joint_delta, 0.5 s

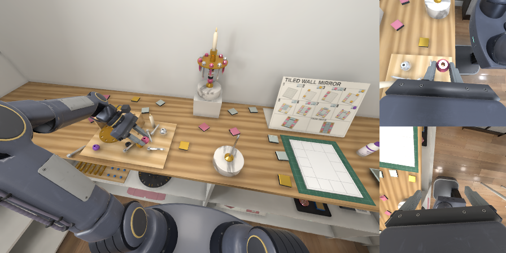R joints -3 -32 -27 87 -35 110 41, 117 -484 1192, 0 0 -100, -98 -21 0, 110. L joints 18 11 -7 104 19 76 -124, 370 259 1012, -4 -64 -77, -100 6 0, 32. Torso joints 493. Base. Head 8 49. Camera 48 11 1503, 65 9 -75, 14 -99 0

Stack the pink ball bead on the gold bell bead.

R500500499500500500500500 L339514615495507469677496 B500500500
